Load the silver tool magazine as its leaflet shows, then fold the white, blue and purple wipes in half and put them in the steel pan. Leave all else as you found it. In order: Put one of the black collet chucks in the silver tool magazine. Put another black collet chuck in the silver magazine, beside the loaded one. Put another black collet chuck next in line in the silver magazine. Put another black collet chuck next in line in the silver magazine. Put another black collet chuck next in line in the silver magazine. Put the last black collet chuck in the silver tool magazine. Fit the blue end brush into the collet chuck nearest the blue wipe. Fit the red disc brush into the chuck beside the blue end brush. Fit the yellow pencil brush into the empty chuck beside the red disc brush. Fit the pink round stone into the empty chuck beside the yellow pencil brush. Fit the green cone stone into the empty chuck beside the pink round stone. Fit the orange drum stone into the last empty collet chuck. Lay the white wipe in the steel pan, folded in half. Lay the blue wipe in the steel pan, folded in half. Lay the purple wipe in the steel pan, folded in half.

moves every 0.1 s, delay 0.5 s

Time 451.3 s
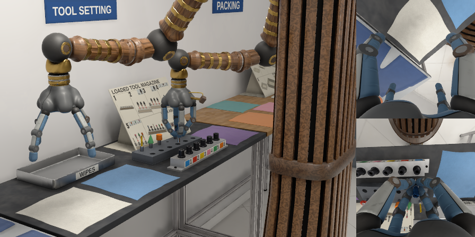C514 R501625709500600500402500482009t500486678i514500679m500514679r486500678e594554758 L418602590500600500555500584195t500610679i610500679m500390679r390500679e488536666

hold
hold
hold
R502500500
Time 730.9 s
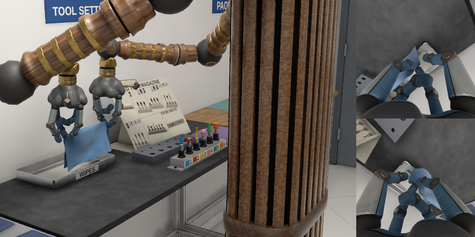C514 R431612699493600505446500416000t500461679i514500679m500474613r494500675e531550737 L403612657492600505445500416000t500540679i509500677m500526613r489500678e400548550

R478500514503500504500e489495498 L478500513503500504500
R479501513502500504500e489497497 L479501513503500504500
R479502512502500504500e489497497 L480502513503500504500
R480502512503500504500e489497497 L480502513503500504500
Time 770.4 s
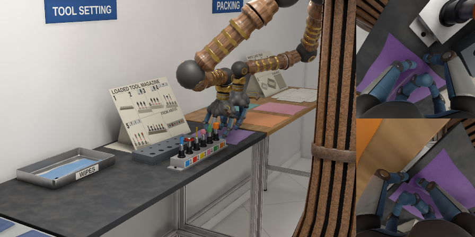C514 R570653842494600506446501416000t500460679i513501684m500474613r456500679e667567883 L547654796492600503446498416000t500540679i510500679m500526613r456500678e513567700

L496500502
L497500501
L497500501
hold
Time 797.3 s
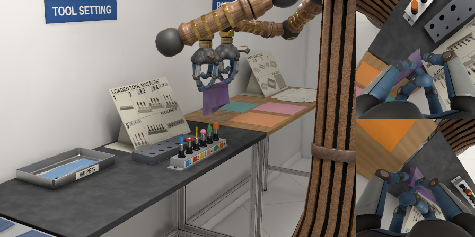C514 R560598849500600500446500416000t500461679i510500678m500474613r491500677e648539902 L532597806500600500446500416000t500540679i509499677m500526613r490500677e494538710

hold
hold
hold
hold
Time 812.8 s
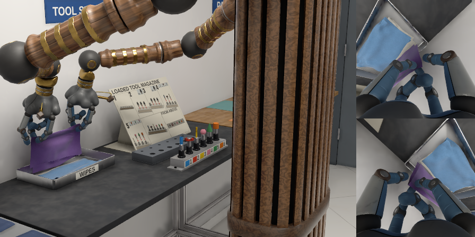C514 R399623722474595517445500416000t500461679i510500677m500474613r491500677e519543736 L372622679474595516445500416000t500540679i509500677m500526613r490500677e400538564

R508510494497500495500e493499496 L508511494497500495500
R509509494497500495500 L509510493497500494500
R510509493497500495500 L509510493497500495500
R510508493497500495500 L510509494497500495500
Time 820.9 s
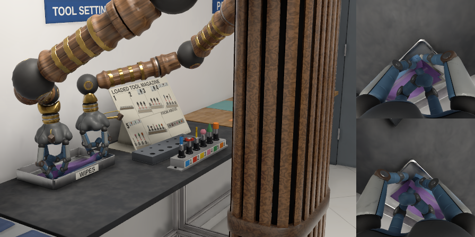C514 R421648708509599495445500416000t500461679i510500677m500474613r491500677e515552729 L393648665508599495446500416000t500540679i513500677m500526613r489500679e407549570

hold
hold
Ri506500501r497500502
hold
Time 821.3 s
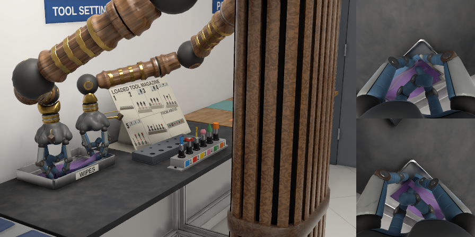C514 R421648708509599495445500416000t500461679i510500677m500474613r491500677e515552729 L393648665508599495446500416000t500540679i521500678m500526613r488500679e407549570

hold
Ri506500500
Ri506500500
Ri506500501
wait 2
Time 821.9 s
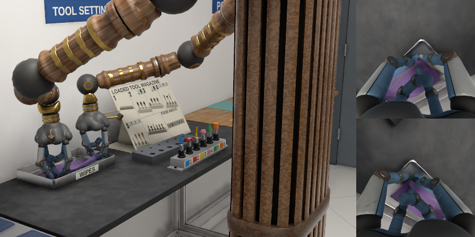C514 R421648708509599495445500416000t500461679i514500678m500474613r489500678e515552729 L393648665508599495446500416000t500540679i522500679m500526613r488500679e407549570

hold
R503498498499500500500 L502498498499500499500
R505497497499500499500 L505497496
R507495496 L507495496499500499500
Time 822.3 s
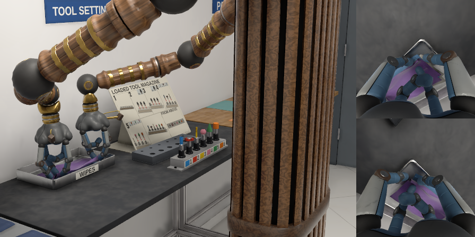C514 R421648708509599495445500416000t500461679i520500678m500474613r488500679e515552729 L393648665508599495446500416000t500540679i522500679m500526613r488500679e407549570

R508493494499500498500 L508493495499500498500
R507491494 L507490495
R506489496 L506488495
R505487497 L505487497499500499500
R503486498 L503487498
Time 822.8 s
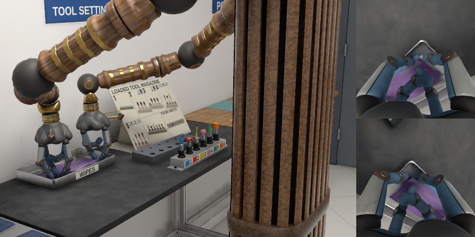C514 R422648707509599494445500416000t500461679i522500679m500474613r488500679e515552729 L394648664509599494446500416000t500540679i522500679m500526613r488500679e407549570

R502487499 L502487498
R501488499 L501488499e497493501
R501490499 L501491499e497493502
R501492499 L501493499
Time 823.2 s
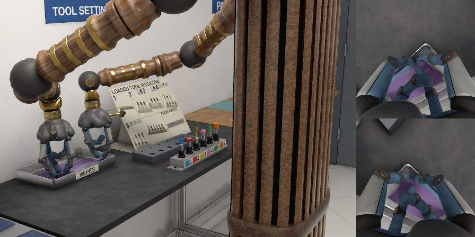C514 R425644705511599493445500416000t500461679i522500679m500474613r488500679e518551731 L397643662511599493446500416000t500540679i522500679m500526613r488500679e406548567

L501496499
hold
L501499499
hold
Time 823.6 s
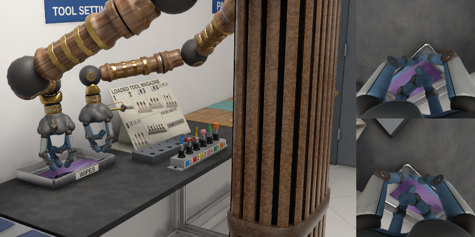C514 R425639705511599493445500416000t500461679i522500679m500474613r488500679e518550732 L397639662512599492446500416000t500540679i522500679m500526613r488500679e405547566

hold
L500501500
L498503502
L496505504
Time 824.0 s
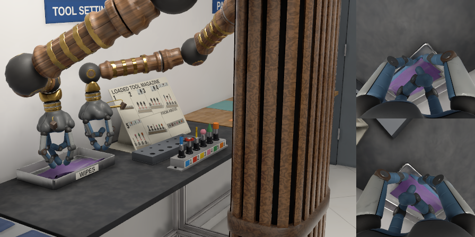C514 R425637705511599493445500416000t500461679i522500679m500474613r488500679e518549733 L397637662512599492446499416000t500540679i522500679m500526613r488500679e404546566

L495506505
L495507506
L494508506
L494509505
L496510505
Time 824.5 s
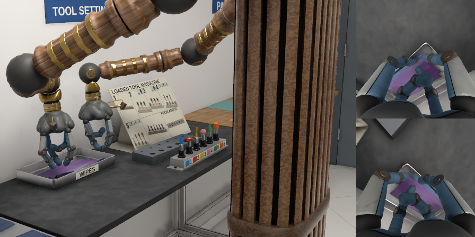C514 R425637705511599493445500416000t500461679i522500679m500474613r488500679e518549733 L396638663512599492446500416000t500540679i522500679m500526613r488500679e404546567

L497511503
L499511501
L501510500
L502510499
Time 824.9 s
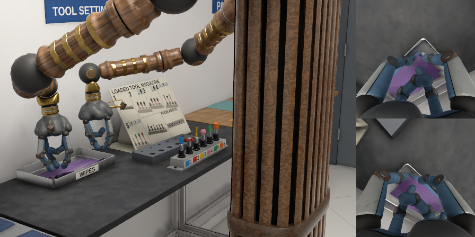C514 R425637705511599493445500416000t500461679i522500679m500474613r488500679e518549733 L393643666512599492446500416000t500540679i522500679m500526613r488500679e406546573

L502508498
L502506498
L501503499
hold
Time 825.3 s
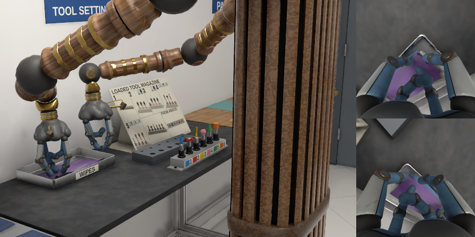C514 R425637705511599493445500416000t500461679i522500679m500474613r488500679e518549733 L393648668512599492446500416000t500540679i522500679m500526613r488500679e408548576

hold
hold
hold
R501496499 L501492499
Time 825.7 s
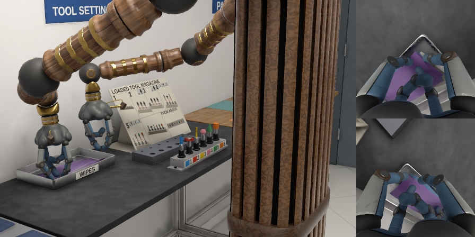C514 R425637705511599493445500416000t500461679i522500679m500474613r488500679e518549733 L393651667512599492446499416000t500540679i522500679m500526613r488500679e409550576

R502493499 L501485499e496492499
R503490499 L501478498e493489498
R503488499 L502474497e493490496
R503486500e497492504 L503471495e493490493
R504485500500500499500 L504470493e493490491
R504486500 L505471492e494491490
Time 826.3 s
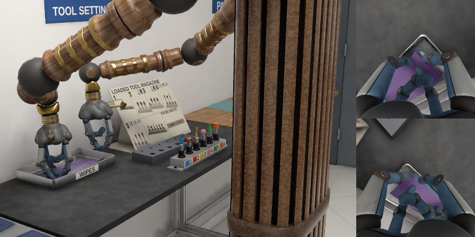C514 R425636705511599493445500416000t500461679i522500679m500474613r488500679e518549733 L393649668512599492446500416000t500540679i522500679m500526613r488500679e409549576

R503488499 L505474492e494491493
R502490499 L504478493
R502492499 L504484495
R502495499 L502491497
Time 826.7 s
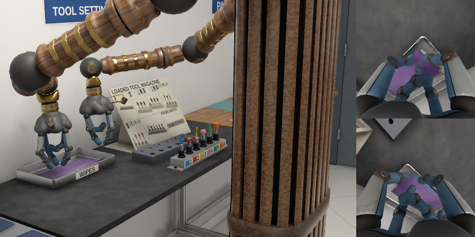C514 R426631706511599493445500416000t500461679i522500679m500474613r488500679e519547735 L394638666511599492446500416000t500540679i522500679m500526613r488500679e405545572

hold
R501499500 L501499499
hold
R501498499t500507500i510500500m500514532r485500501 Lt500493500i510500501m500486532r485500501
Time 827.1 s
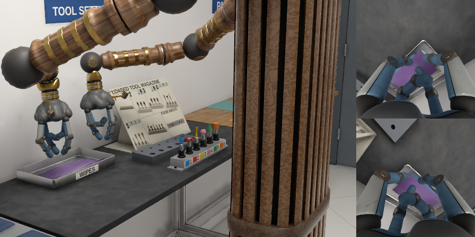C514 R427627705512599493445500416000t500461679i522500679m500474613r488500679e520545736 L395627663511599492446500416000t500540679i522500679m500526613r488500679e402541566

R503496498t500502500i516500500m500562565r474500500 L503496496t500498499i516500500m500438565r474500500
R506493497500500501500t500495500i520500500m500563558r471500500 L505493493501500501500t500505499i520500500m500437558r471500500
R509490497t500486500i520500500m500556530r474500500 L506490490t500513500i520500500m500443530r474500500
R511487496501500501500t500483500i519500500m500538509r478500500 L507488488t500517500i519500500m500462509r478500500
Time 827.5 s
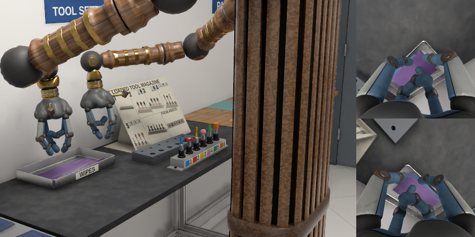C514 R428626706512599493445500416000t500461679i522500679m500474613r488500679e520544737 L396626663512599492446500416000t500540679i522500679m500526613r488500679e401541566

R513485496t500483500i519500500m500528503r480500500 L508486486501500501500t500518500i519500500m500472503r480500500
R514484496500500501500t500483500i519500500m500524502r481500500 L509485484t500518500i519500500m500476502r481500500
R515483495500500501500t500483500i519500500m500520501r481500500 L510483483t500517500i519500500m500480501r481500500
R516482495501500501500t500482500i519500500m500519500r481500500 L511481483500500501500t500517500i519500500m500481500r481500500e496494485
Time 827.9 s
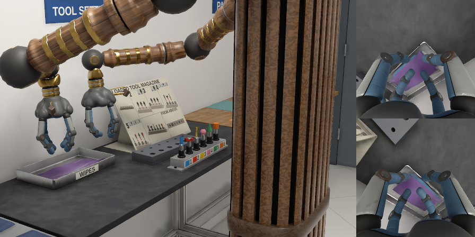C514 R430624705511599493445500416055t500457679i541500679m500533676r460500679e523544738 L397623661511599493446500416055t500543679i541500679m500468675r460500679e400541562

R518481495t500482500i519500500m500519500r481500500 L512480482t500517500i519500500m500481500r481500500e496493483
R519480494501500501500t500482500i519500500m500519500r481500500 L513480480501501501500t500518500i518500500m500481500r481500500e497494482
R520480493t500483500i518500500m500519500r482500500 L513481478501501501500t500518500i518500500m500482500r482500500
R522481493501500501500t500483500i518500500m500518500r482500500 L514481477500500501500t500517500i518500500m500482500r482500500
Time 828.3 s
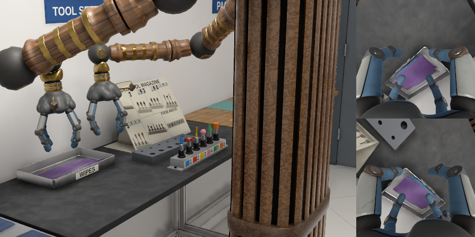C514 R435617703509599494445500416109t500435679i564500679m500564679r436500679e529543741 L401617654509599494446500416110t500565679i564500679m500436679r436500679e399540554

R523482492t500485500i518500500m500518500r482500500e513494507 L515482477500500501500t500515500i518500499m500482499r482500499
R524483491500500501500t500483499i517500499m500517499r483500499 L516483476500500501500t500515500i517500499m500483499r483500499
R525485492501500501500t500490499 L517485476501500501500m500489500
R525487491t500495500i505500500 L517486476t500506500
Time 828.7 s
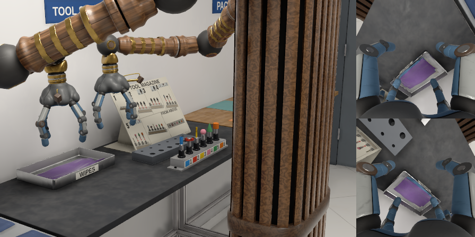C514 R442609701506600496445500416150t500415679i584500679m500584679r416500679e534542743 L405609647507600496445500416150t500585679i584500679m500416679r416500679e398538547

R525488490501500500500t500498500e512488509 L517488475500500501500
R525490490501500501500t500499500e511478512 L517490476500500501500e501496481
R524491491e512484509 L517491477
R523491491500499500500e513495505 L516491478500500500500
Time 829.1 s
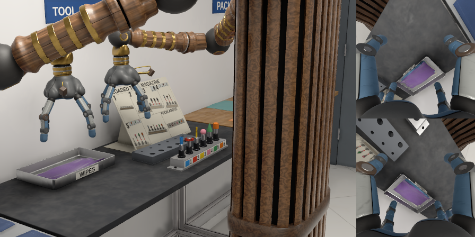C514 R453601698504600497445500416195t500392679i609500679m500609679r392500679e544540746 L412601636504600498445500416195t500608679i608500678m500391678r391500678e398537534

R521492491500499501500e512499502 L514492480500500501500
R520493492 L513493481500500501500e498488486
R518494493500500500500 L512494484e494478488
R515495494500500500500 L511494485500500500500e497484490
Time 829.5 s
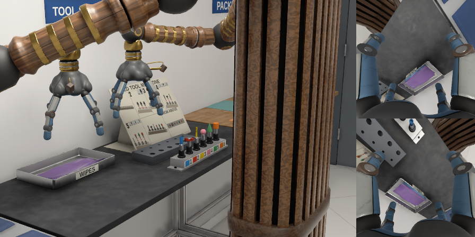C514 R463597694502600499445500416195t500390679i610500679m500610678r390500678e548536749 L418597626502600499445500416195t500610679i610500678m500390679r390500678e399536526

R512496495 L509495488e500493491
R510497496501500500500 L507497490500500500500
R506497497 L504497494
R502499498500500500500
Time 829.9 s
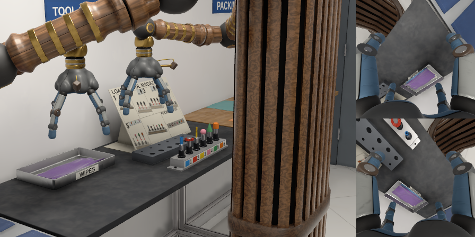C514 R472594690500600500446500416195t500390679i610500679m500610678r390500678e556534751 L425594617500600499446500416195t500610679i610500678m500390679r390500678e399531517

hold
R501500500 L500500500
hold
hold
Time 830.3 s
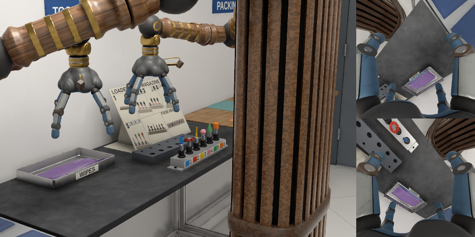C514 R476592689500600500446500416195t500390679i610500679m500610678r390500678e558534751 L427592613500600500446500416195t500610679i610500678m500390679r390500678e399529514

hold
R501499499
hold
hold
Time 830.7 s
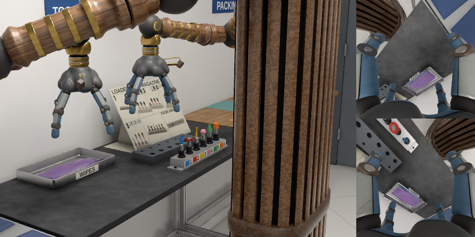C514 R476592689500600500445500416195t500390679i610500679m500610678r390500678e559534751 L427592613500600500446500416195t500610679i610500678m500390679r390500678e399529514

hold
hold
hold
hold
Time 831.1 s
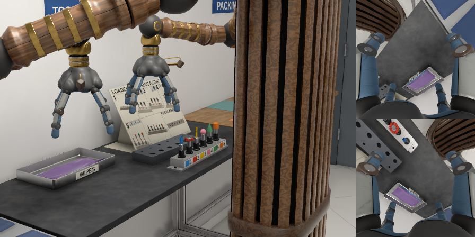C514 R476592689500600500445500416195t500390679i610500679m500610678r390500678e559534751 L427592613500600500446500416195t500610679i610500678m500390679r390500678e399529514

hold
hold
hold
hold
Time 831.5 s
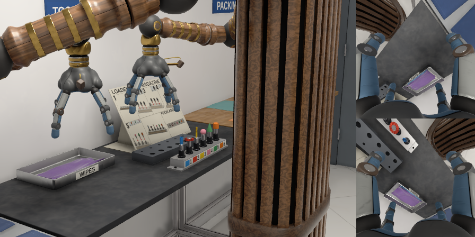C514 R476592689500600500446500416195t500390679i610500679m500610678r390500678e559534751 L427592613500600500446500416195t500610679i610500678m500390679r390500678e399529514

done
